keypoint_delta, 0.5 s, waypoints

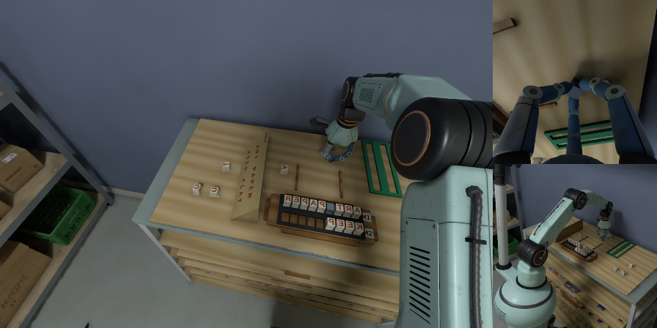R 293 593 512, 1 100 1, 83 -1 55, 18, tips 0 -15 145, 17 7 146, -16 7 146. Base. Camera 1489, 0 78 62, 100 0 0

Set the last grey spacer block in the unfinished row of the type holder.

R483441452510499512489499490t500505498i488495494m512495494 B500500500
